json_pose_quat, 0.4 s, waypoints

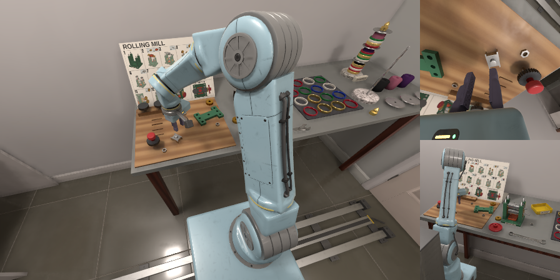R 477 185 88, 0 -1 -100, -68 74 0, 28. Base. Camera 14 166 557, 61 -16 -78, -25 -97 0
{"arm": {"position": [0.477, 0.185, 0.088], "rotation": [0.004, 0.363, -0.932, 0.004], "gripper": 0.028}, "base": [0.000, 0.000, 0.000]}

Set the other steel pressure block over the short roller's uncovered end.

{"arm": {"position": [0.473, 0.206, 0.071], "rotation": [0.003, 0.368, -0.930, 0.004]}}
